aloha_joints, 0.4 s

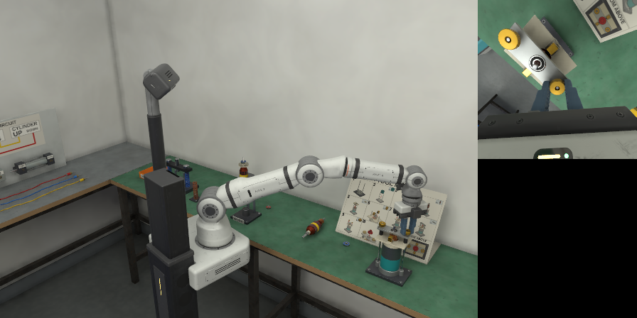R joints 48 62 35 0 82 69, 561 -550 1017, 0 0 -100, 90 -44 0, 24. Torso joints 528. Base. Camera -795 -1213 1899, 59 71 -38, 77 -64 -3
[0.831, 1.086, 0.617, -0.004, 1.439, 1.198, 0.21, 0.528, 0.000, 0.000, 0.000]

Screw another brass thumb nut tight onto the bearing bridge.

[0.830, 1.083, 0.623, -0.003, 1.438, 2.070, 0.00, 0.528, 0.000, 0.000, 0.000]
